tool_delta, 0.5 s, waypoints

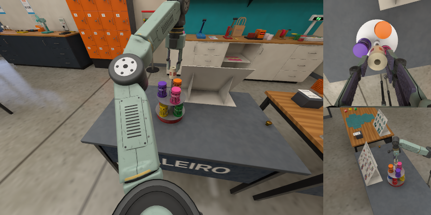R 64 230 578, 0 100 0, 93 0 -36, 37. Base. Camera 1356, 0 68 74, 100 0 0

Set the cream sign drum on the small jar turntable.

R501499526500500500463
